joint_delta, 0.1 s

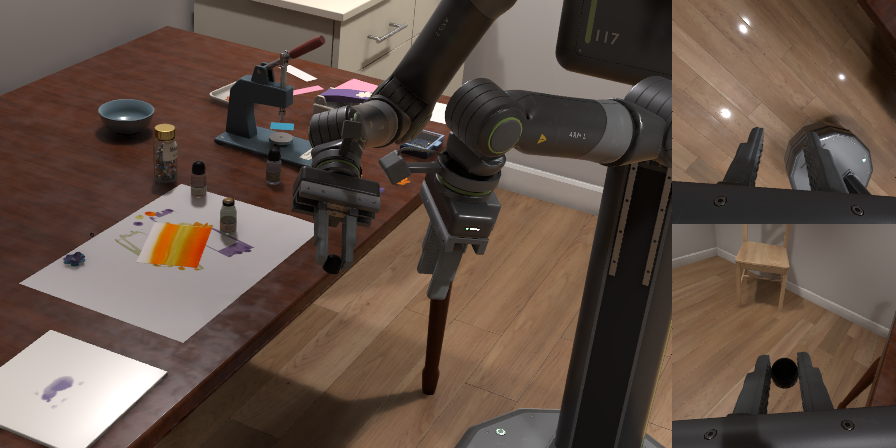R joints 1 26 108 -127 47 -42, 555 -270 198, 78 44 -44, 57 -79 23, 23. L joints 70 -17 40 11 -100 161, 639 -100 269, 0 -18 -98, -77 -63 11, 36. Torso joints 787. Camera 1652 285 912, -78 -40 -48, -48 88 6

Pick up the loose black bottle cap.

R562410514405609534477
